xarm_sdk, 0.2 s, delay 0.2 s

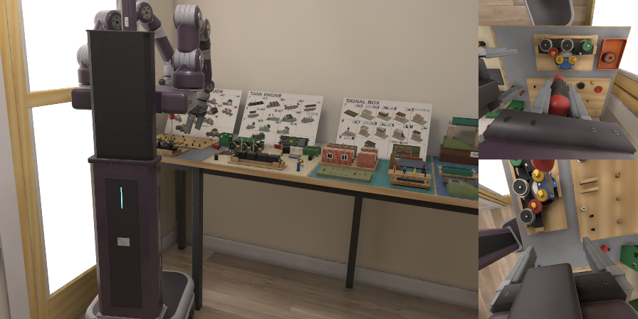R 367 -147 113, 9 29 -95, 96 -28 0, 94. L 409 -34 199, -1 0 -100, 46 89 0, 30. Base. Camera -1618 -545 507, 96 8 -26, 9 -100 3
right.set_servo_cartesian([367.3, -147.0, 112.9, 179.8, -17.6, 73.5])
right.set_gripper_position(849)
left.set_servo_cartesian([409.2, -34.4, 198.6, 180.0, -0.6, 152.9])
left.set_gripper_position(270)
base.move(0.0, 0.0, 0.0)

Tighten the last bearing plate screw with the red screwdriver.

right.set_servo_cartesian([367.7, -147.0, 112.8, 179.8, -17.6, 73.5])
right.set_gripper_position(850)
left.set_servo_cartesian([407.7, -34.7, 194.7, 180.4, -0.1, 97.1])
left.set_gripper_position(186)
